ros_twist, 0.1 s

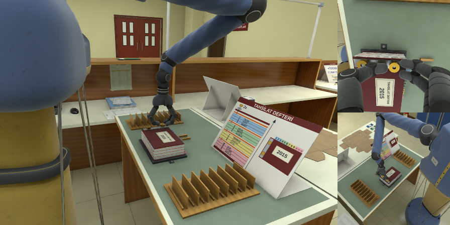R 393 -485 892, 0 0 -100, 25 -97 -1, 27, tips 0 -25 159, 15 24 160, -15 24 161. Base. Camera -664 -379 1333, 94 -12 -33, -12 -99 3

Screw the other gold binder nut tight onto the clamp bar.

twist: {linear: {x: 0.000, y: 0.000, z: 0.000}, angular: {x: -0.02, y: 0.01, z: 0.07}}
gripper: {position: 0.027}
thumb: {thumb_x: 0.000, thumb_y: 0.000, thumb_z: 0.000}
index: {index_x: 0.000, index_y: 0.000, index_z: 0.000}
middle: {middle_x: 0.000, middle_y: 0.000, middle_z: 0.000}
cmd_vel: {linear: {x: 0.000, y: 0.000}, angular: {z: 0.00}}
